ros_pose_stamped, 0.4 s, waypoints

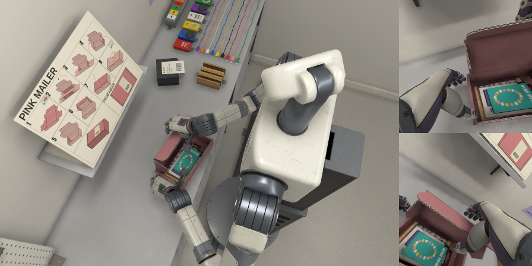R 406 -55 965, 7 0 -100, 98 -16 7, 74, tips 15 2 124, 21 91 126, 4 92 125, -13 92 122, -27 93 108. L 394 106 850, -5 -44 -90, -100 1 5, 83, tips 14 0 126, 21 -98 126, 4 -98 126, -13 -98 122, -28 -98 106. Base. Camera 163 412 2122, 13 -40 -91, -94 -33 1
right_pose: {position: {x: 0.4063, y: -0.0549, z: 0.9651}, orientation: {x: 0.763, y: 0.646, z: 0.025, w: 0.023}}
right_gripper: {position: 0.0745}
right_thumb: {thumb_x: 0.0150, thumb_y: 0.0021, thumb_z: 0.1243}
right_index: {index_x: 0.0212, index_y: 0.0914, index_z: 0.1256}
right_middle: {middle_x: 0.0038, middle_y: 0.0917, middle_z: 0.1251}
right_ring: {ring_x: -0.0130, ring_y: 0.0925, ring_z: 0.1219}
right_little: {little_x: -0.0271, little_y: 0.0926, little_z: 0.1080}
left_pose: {position: {x: 0.3935, y: 0.1062, z: 0.8499}, orientation: {x: 0.690, y: -0.687, z: 0.143, w: 0.177}}
left_gripper: {position: 0.0828}
left_thumb: {thumb_x: 0.0141, thumb_y: -0.0003, thumb_z: 0.1255}
left_index: {index_x: 0.0205, index_y: -0.0983, index_z: 0.1256}
left_middle: {middle_x: 0.0041, middle_y: -0.0980, middle_z: 0.1255}
left_ring: {ring_x: -0.0129, ring_y: -0.0983, ring_z: 0.1217}
left_little: {little_x: -0.0279, little_y: -0.0982, little_z: 0.1056}
base: {forward: 0.0000, left: 0.0000, turn_left: 0.000}

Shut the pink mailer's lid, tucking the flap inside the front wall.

right_pose: {position: {x: 0.3993, y: -0.0585, z: 0.9649}, orientation: {x: 0.775, y: 0.631, z: 0.023, w: 0.026}}
right_gripper: {position: 0.0744}
right_thumb: {thumb_x: 0.0151, thumb_y: 0.0027, thumb_z: 0.1249}
right_index: {index_x: 0.0212, index_y: 0.0913, index_z: 0.1256}
right_middle: {middle_x: 0.0036, middle_y: 0.0922, middle_z: 0.1251}
right_ring: {ring_x: -0.0129, ring_y: 0.0925, ring_z: 0.1219}
right_little: {little_x: -0.0274, little_y: 0.0942, little_z: 0.1079}
left_pose: {position: {x: 0.3944, y: 0.0996, z: 0.8335}, orientation: {x: 0.640, y: -0.734, z: 0.131, w: 0.186}}
left_gripper: {position: 0.0875}
left_thumb: {thumb_x: 0.0151, thumb_y: 0.0047, thumb_z: 0.1245}
left_index: {index_x: 0.0199, index_y: -0.0981, index_z: 0.1251}
left_middle: {middle_x: 0.0041, middle_y: -0.0981, middle_z: 0.1255}
left_ring: {ring_x: -0.0129, ring_y: -0.0985, ring_z: 0.1217}
left_little: {little_x: -0.0283, little_y: -0.0984, little_z: 0.1057}
base: {forward: 0.0000, left: 0.0007, turn_left: 0.000}
